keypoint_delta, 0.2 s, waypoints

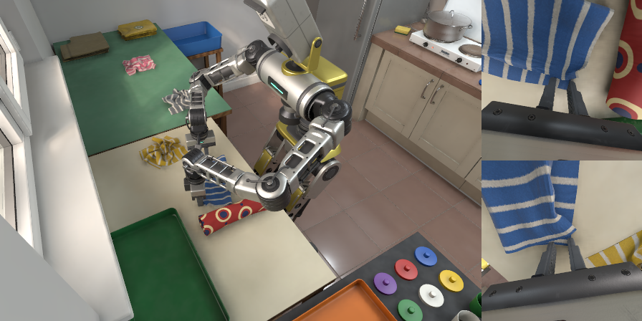R -155 905 896, 0 100 0, -96 0 -26, 22. L -145 905 678, 0 100 0, 16 0 -99, 21. Base. Camera 919, 0 72 70, 100 0 0

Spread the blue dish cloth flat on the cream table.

R503501501495500499504500501 L499502503501500505503500496 B500500500
